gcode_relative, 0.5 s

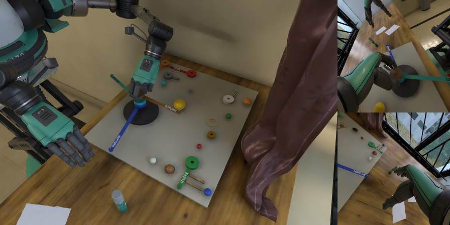R 462 -119 172, 0 0 -100, 100 0 0, 96, tips 15 -12 123, 21 106 124, 4 106 125, -13 107 122, -28 104 102. L 449 182 114, -18 -2 -98, -17 98 1, 36, tips 16 -21 124, 24 -71 125, 6 -72 125, -10 -42 56, -22 -42 51. Base. Camera 835 -269 641, -34 58 -74, 87 50 0

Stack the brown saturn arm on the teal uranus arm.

T2 G91 G1 X0.3 Y0.2 Z-16.8 A0.0 B0.0 C0.0 S34.6
T2 M100 (thumb) -1.6 21.9 5.4
T2 M100 (index) 1.6 -10.6 2.2
T2 M100 (middle) 0.2 -8.5 2.6
